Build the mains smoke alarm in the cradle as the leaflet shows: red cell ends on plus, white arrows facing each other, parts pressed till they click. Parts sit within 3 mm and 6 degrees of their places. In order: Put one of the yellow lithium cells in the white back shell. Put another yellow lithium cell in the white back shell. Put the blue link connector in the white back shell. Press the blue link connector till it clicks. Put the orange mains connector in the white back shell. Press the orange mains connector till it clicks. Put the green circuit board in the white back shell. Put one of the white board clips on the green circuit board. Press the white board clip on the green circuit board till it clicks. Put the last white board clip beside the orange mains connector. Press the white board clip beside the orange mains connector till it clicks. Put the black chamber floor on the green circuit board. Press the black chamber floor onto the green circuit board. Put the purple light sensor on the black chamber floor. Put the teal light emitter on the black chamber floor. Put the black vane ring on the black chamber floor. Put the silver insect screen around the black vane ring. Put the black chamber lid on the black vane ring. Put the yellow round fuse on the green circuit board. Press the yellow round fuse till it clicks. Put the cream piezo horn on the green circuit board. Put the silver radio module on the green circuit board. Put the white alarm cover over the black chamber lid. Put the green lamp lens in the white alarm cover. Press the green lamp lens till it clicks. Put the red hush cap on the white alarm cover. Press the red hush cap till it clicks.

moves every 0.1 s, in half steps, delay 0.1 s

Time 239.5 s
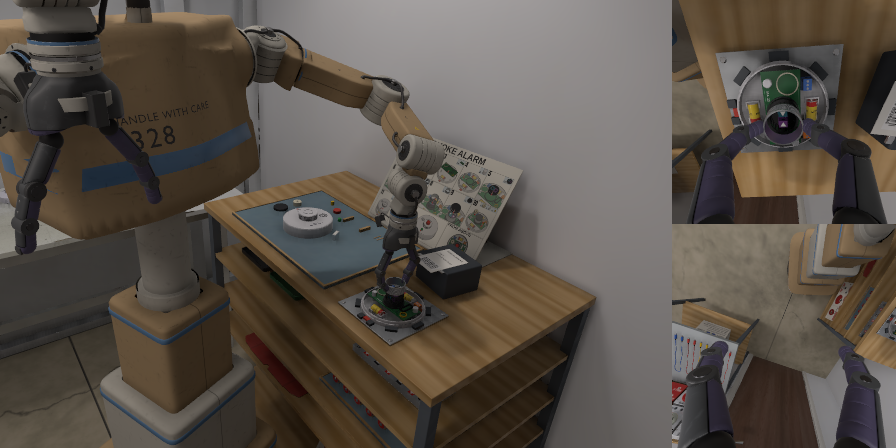C527 R443565373500600500556500583126t500426646i500574647e390496359 L547662492500600500582500558041t500528646i500471646e536570539

L501506498
L498510499
L498510499
L497496501
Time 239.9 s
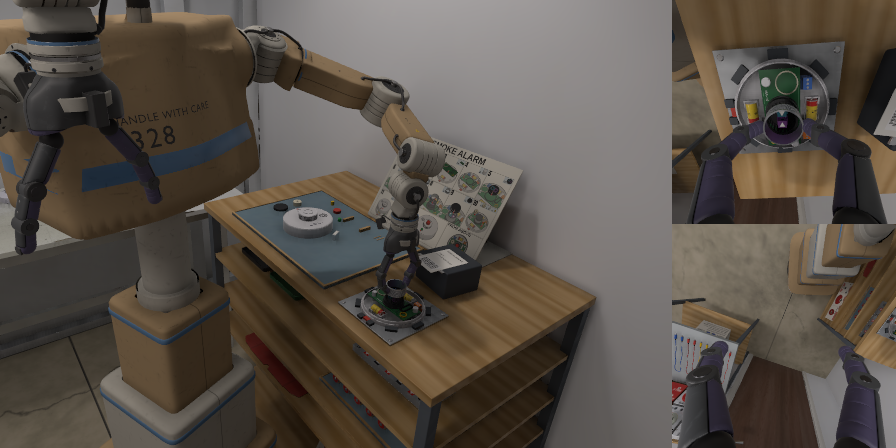C527 R443565373500600500556500583126t500426646i500574647e390496359 L547664492500600500582500558041t500529646i500471646e536571538

hold
hold
hold
hold
hold
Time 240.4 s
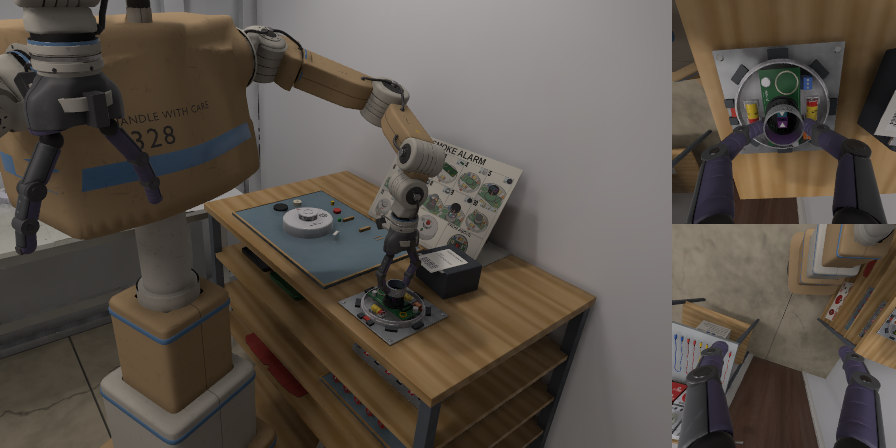C527 R443565373500600500556500583126t500426646i500574647e390496359 L547663492500600500582500558041t500529646i500471646e536570538

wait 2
L496498500
L496502500
L497506501
L497508501
L497510501
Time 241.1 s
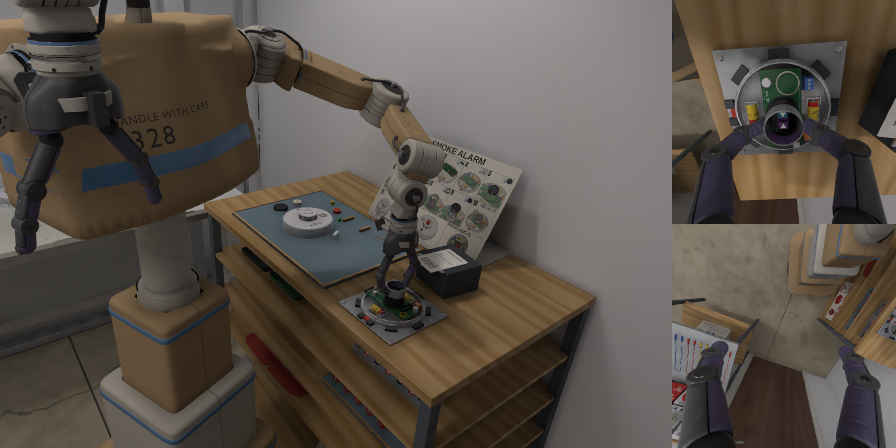C527 R443565373500600500556500583126t500426646i500574647e390496359 L547665492500600500582500558041t500529646i500471646e535571538

L497510501
L497508501501500498500
L497508501
L497508501
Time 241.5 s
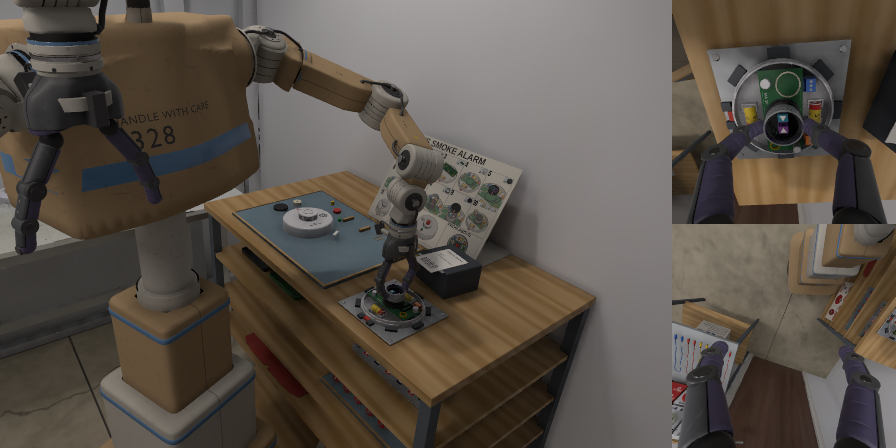C527 R443565373500600500556500583126t500426646i500574647e390496359 L547667492500600500582500558041t500529646i500471646e535573537

L499508502
L499508502
L497508501
L499498502
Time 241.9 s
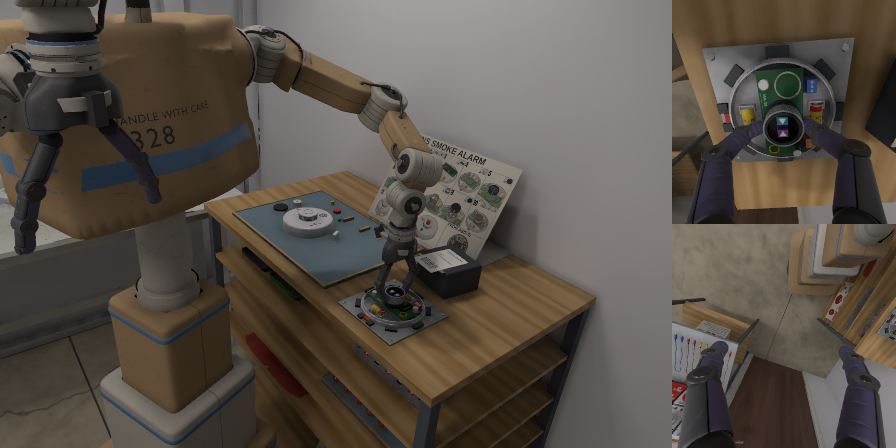C527 R443565373500600500556500583126t500426646i500574647e390496359 L547669492501600500582499558041t500529646i500471646e535573537

L497496501
hold
hold
L497498501
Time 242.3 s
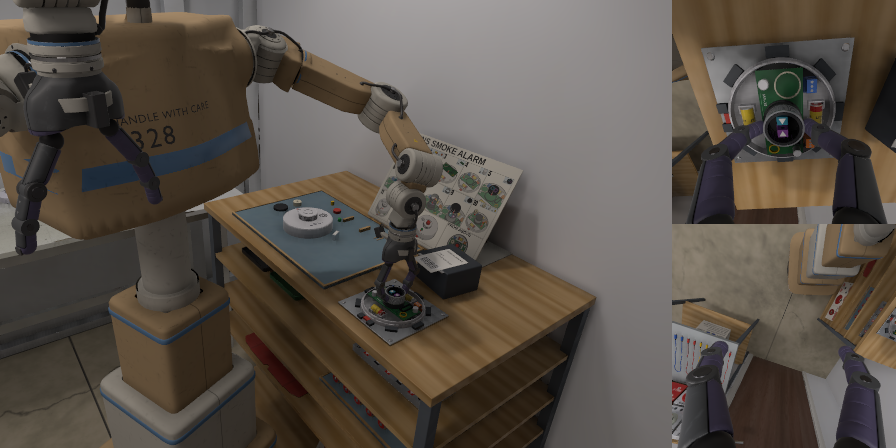C527 R443565373500600500556500583126t500426646i500574647e390496359 L547669492501600500582499558041t500529646i500471646e535573537

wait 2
Lt500491498i500512497
Lt500498500i500504500
Lt500501500i500499500
Lt500503500i500497500
L497498501t500506500i500495500
Lt500513499i500487500
Lt500510499i500491500
